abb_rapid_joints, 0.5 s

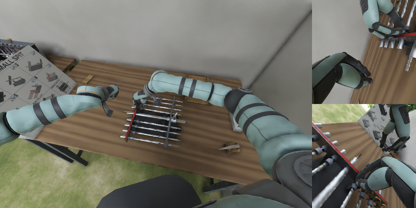R joints 59 40 -59 88 89 -60 3, 514 -53 99, 2 0 -100, 41 91 1, 0, tips 15 36 104, 20 46 105, 3 44 104. L joints 66 44 -70 100 43 -62 54, 566 69 146, 39 14 -91, -70 69 -19, 3, tips 13 -32 105, 18 -47 105, 3 -47 105. Torso joints 291. Base. Camera 108 -20 614, 60 -17 -78, -25 -97 2
T_ROB_R: MoveAbsJ [59.2,39.8,-59.4,88.4,89.2,-59.7,3.0], vmax, fine, tool0;
T_ROB_R: g_MoveTo 0.0;
T_ROB_R: Set_thumb [14.7,35.7,104.0];
T_ROB_R: Set_index [20.5,45.5,104.9];
T_ROB_R: Set_middle [2.7,44.1,104.3];
T_ROB_L: MoveAbsJ [66.1,43.9,-70.2,100.3,42.9,-61.5,53.7], vmax, fine, tool0;
T_ROB_L: g_MoveTo 2.8;
T_ROB_L: Set_thumb [12.8,-31.7,104.7];
T_ROB_L: Set_index [17.8,-46.7,105.0];
T_ROB_L: Set_middle [3.4,-47.5,105.1];
Set_torso [290.9];
Set_base [0.0,0.0,0.0];

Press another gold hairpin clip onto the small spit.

T_ROB_R: MoveAbsJ [58.8,39.6,-59.6,87.9,89.0,-59.5,2.6], vmax, fine, tool0;
T_ROB_R: Set_thumb [15.7,57.7,92.9];
T_ROB_R: Set_index [16.7,31.8,98.0];
T_ROB_R: Set_middle [3.8,38.4,101.4];
T_ROB_L: MoveAbsJ [66.3,43.8,-70.2,100.2,43.0,-61.4,53.6], vmax, fine, tool0;
T_ROB_L: g_MoveTo 3.2;
T_ROB_L: Set_thumb [13.6,-31.7,104.6];
T_ROB_L: Set_index [17.8,-46.8,105.0];
T_ROB_L: Set_middle [3.3,-46.8,105.5];
Set_base [0.0,0.1,0.0];
